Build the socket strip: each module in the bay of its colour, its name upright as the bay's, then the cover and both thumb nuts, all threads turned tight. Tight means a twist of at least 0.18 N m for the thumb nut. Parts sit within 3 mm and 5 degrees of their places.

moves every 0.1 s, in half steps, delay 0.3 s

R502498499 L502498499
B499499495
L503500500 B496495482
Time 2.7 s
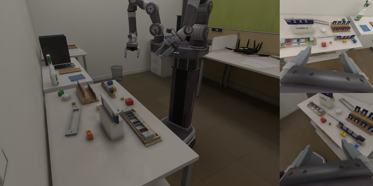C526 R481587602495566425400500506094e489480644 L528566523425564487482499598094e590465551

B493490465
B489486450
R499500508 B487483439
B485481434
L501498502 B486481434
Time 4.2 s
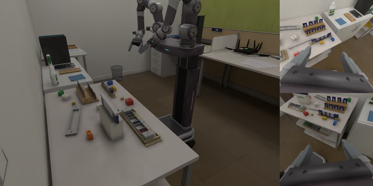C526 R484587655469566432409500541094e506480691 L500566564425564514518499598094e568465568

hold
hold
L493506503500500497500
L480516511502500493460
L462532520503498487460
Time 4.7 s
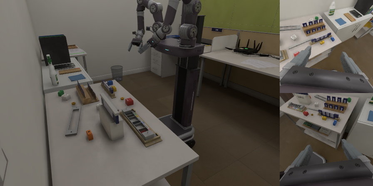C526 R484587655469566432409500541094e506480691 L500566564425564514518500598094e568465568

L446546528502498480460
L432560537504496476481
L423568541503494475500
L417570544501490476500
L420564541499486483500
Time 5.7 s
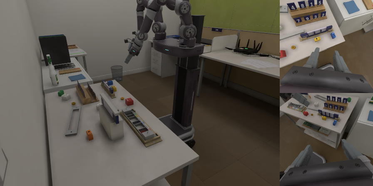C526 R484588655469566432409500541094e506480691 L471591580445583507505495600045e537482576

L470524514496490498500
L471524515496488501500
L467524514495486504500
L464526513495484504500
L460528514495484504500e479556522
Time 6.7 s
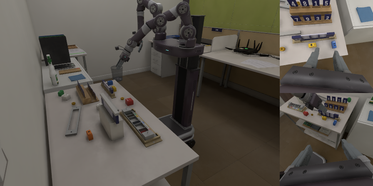C526 R484587655469566432409500541094e506480691 L449608590445582486478501598045e538517586

L455568518497480518500
L478554510497488513500
L494536502e482528512
L500516500
hold
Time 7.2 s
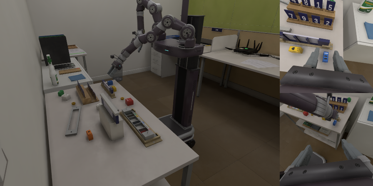C526 R484588655469567432409500541094e506480691 L431627597439572467453501588045e523546598

hold
hold
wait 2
L505496496
hold
hold
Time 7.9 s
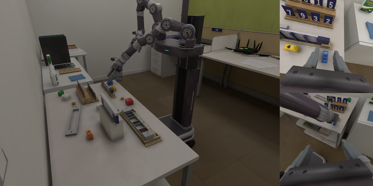C526 R484587655469566432409500541094e506480691 L431630597438571466452500588045e521550600

hold
L500508500
L499518498
Re497500503 L497528497500498500500e487522503
L496534498
L499532498
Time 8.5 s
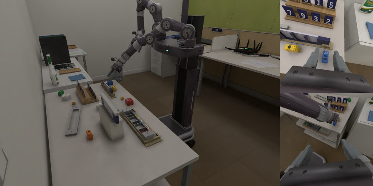C526 R484587655469566432409500541094e506480691 L431631597438571466452500588045e521550599

L502522499
L503510500
hold
hold
L504498499500500500460
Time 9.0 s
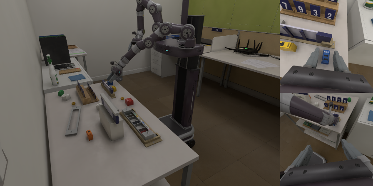C526 R484588655469566432409500541094e506480692 L429639597438571465451500587045e519558600

L502498499500500500460
L502498499500500500460
hold
hold
hold
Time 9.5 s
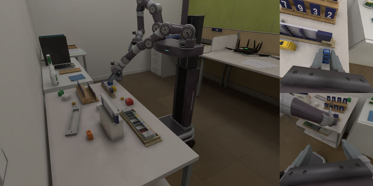C526 R484587655469566432409500541094e506480692 L429640597438571465451500587021e519558600

L503484500
L503468497
L502442493
L505420481
L509412454
L514416425
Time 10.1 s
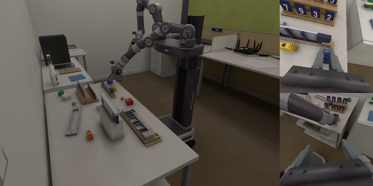C526 R484588655469566432409500541094e506480692 L430635596438571465451500587021e519555600

L517440399
L520464384
L520484378500500500500
L522494377
L526498379
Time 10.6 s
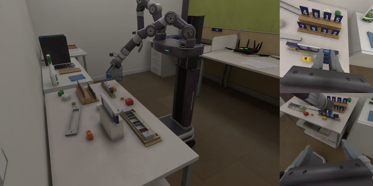C526 R484587655469566432409500541094e506480692 L432616579438571466451500587021e521534591

L531498380
L534498380
L536500382
L538500382
L542500384
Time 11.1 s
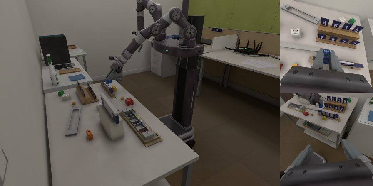C526 R484587655469566432409500541094e506480692 L438616546438571466452500588021e526530573

L546500386
L551500387498500501500
L556500391
L559498391499500498500
L562500391
